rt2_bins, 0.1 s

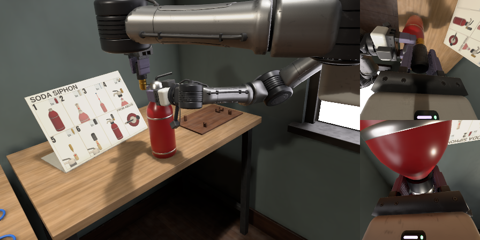R 609 119 242, 99 -10 -14, 10 100 0, 52. L 634 159 333, 0 -1 -100, 100 -9 0, 33. Base. Camera -56 693 518, 64 -65 -40, -73 -67 -8

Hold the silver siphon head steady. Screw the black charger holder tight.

0 128 128 128 128 128 128 137 128 128 128 128 128 117 191 128 128 128
